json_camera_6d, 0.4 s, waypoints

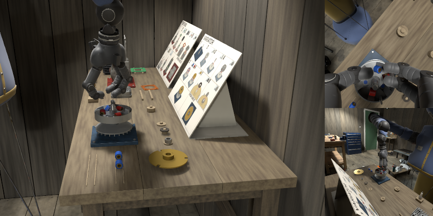R -173 -39 1086, -12 85 51, 73 -28 63, 20, tips 0 -23 159, 15 18 159, -15 21 160. Base. Camera 456, 0 -94 -34
{"arm": {"position": [-0.173, -0.039, 1.086], "rotation": [-0.679, -0.441, 0.588, 0.725, -0.275, 0.631], "gripper": 0.020, "thumb": [0.000, -0.023, 0.159], "index": [0.015, 0.018, 0.159], "middle": [-0.015, 0.021, 0.160]}, "base": [0.000, 0.000, 0.000]}

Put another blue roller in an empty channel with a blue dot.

{"arm": {"position": [-0.158, -0.038, 1.012], "rotation": [-0.879, -0.280, 0.387, 0.471, -0.370, 0.801], "gripper": 0.023, "thumb": [0.000, -0.024, 0.159], "index": [0.015, 0.022, 0.159], "middle": [-0.015, 0.023, 0.160]}, "base": [0.000, 0.000, 0.001]}
